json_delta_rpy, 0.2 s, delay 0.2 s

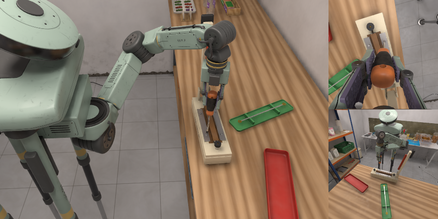R 626 77 243, 0 0 -100, -97 24 0, 31. Base. Camera 443 -657 889, 2 73 -68, 100 -4 -1

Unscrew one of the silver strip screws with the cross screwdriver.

{"arm": {"position": {"x": -1.8, "y": 0.0, "z": -0.4}, "rotation": {"roll": 0.0, "pitch": 0.0, "yaw": -23.6}, "grip": 0.18}}
